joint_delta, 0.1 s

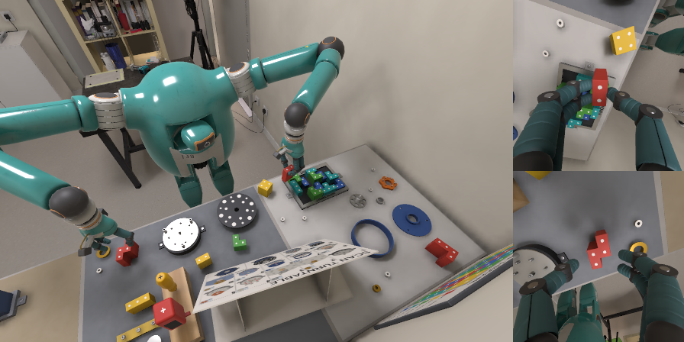R joints 113 91 -112 122 -80 68 -22, 376 -331 106, 1 -1 -100, -35 -94 1, 56, tips 0 -37 145, 12 36 146, -12 36 146. L joints 108 91 -96 129 -78 76 -109, 354 283 143, 0 0 -100, -97 -24 0, 17, tips 0 19 145, 12 -15 146, -12 -15 147. Torso joints 475. Base. Camera 818 -41 787, -60 25 -76, 40 91 -2

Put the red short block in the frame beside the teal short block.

R500500500500500500500501t500500500i500500500m500500500 L469592502504493512317485t500490496i500506498m500508497 B500500500
